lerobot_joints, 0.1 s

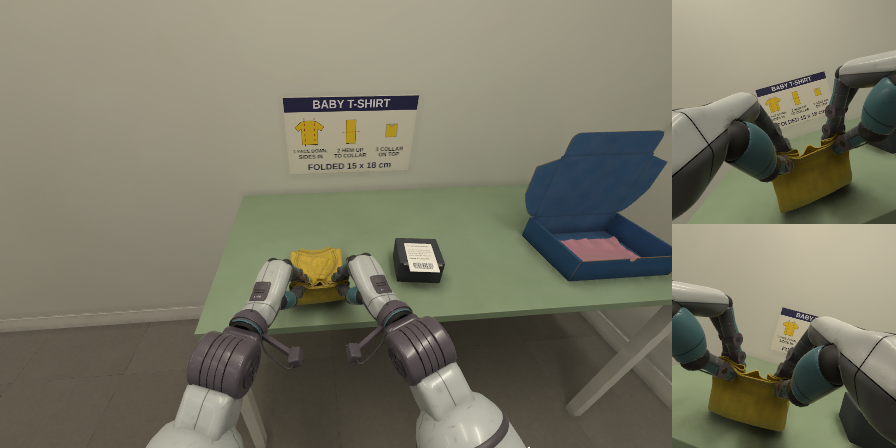R joints 31 13 -15 126 5 -40 25, 704 -60 895, 64 38 -67, 72 -1 69, 0, tips 22 44 154, 31 62 155, 7 59 154. L joints 31 8 -15 125 5 -42 19, 705 33 892, 63 -38 -68, -73 1 -68, 0, tips 20 -46 154, 30 -63 155, 5 -61 154. Torso joints 413. Base. Head -5 35. Camera 232 -8 1382, 82 -7 -57, -9 -100 0
{"right_j1.pos": 30.6, "right_j2.pos": 13.2, "right_j3.pos": -15.3, "right_j4.pos": 126.0, "right_j5.pos": 5.1, "right_j6.pos": -40.2, "right_j7.pos": 25.5, "right_grip.pos": 0, "right_thumb_x.pos": 21.6, "right_thumb_y.pos": 44.1, "right_thumb_z.pos": 154.2, "right_index_x.pos": 30.6, "right_index_y.pos": 61.9, "right_index_z.pos": 154.7, "right_middle_x.pos": 6.7, "right_middle_y.pos": 59.3, "right_middle_z.pos": 153.7, "left_j1.pos": 30.6, "left_j2.pos": 7.7, "left_j3.pos": -15.3, "left_j4.pos": 125.2, "left_j5.pos": 5.4, "left_j6.pos": -41.6, "left_j7.pos": 19.2, "left_grip.pos": 0, "left_thumb_x.pos": 20.3, "left_thumb_y.pos": -46.1, "left_thumb_z.pos": 153.7, "left_index_x.pos": 30.2, "left_index_y.pos": -63.2, "left_index_z.pos": 155.1, "left_middle_x.pos": 5.1, "left_middle_y.pos": -60.8, "left_middle_z.pos": 154.3, "t1.pos": 413.0, "forward.pos": 0.0, "left.pos": 0.0, "turn_left.pos": 0.0, "pan.pos": -5.0, "tilt.pos": 34.9}

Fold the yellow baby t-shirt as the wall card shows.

{"right_j1.pos": 35.0, "right_j2.pos": 13.4, "right_j3.pos": -15.4, "right_j4.pos": 125.5, "right_j5.pos": 7.8, "right_j6.pos": -48.9, "right_j7.pos": 26.6, "right_grip.pos": 0, "right_thumb_x.pos": 24.8, "right_thumb_y.pos": 78.8, "right_thumb_z.pos": 139.4, "right_index_x.pos": 28.1, "right_index_y.pos": 40.1, "right_index_z.pos": 145.0, "right_middle_x.pos": 6.9, "right_middle_y.pos": 50.5, "right_middle_z.pos": 148.9, "left_j1.pos": 36.1, "left_j2.pos": 10.4, "left_j3.pos": -17.1, "left_j4.pos": 124.5, "left_j5.pos": 6.1, "left_j6.pos": -50.8, "left_j7.pos": 24.9, "left_grip.pos": 0, "left_thumb_x.pos": 25.4, "left_thumb_y.pos": -79.8, "left_thumb_z.pos": 139.8, "left_index_x.pos": 28.5, "left_index_y.pos": -40.5, "left_index_z.pos": 144.4, "left_middle_x.pos": 6.6, "left_middle_y.pos": -51.3, "left_middle_z.pos": 149.1, "t1.pos": 412.5, "forward.pos": -0.1, "left.pos": 0.1, "turn_left.pos": 0.0, "pan.pos": -5.1, "tilt.pos": 34.9}
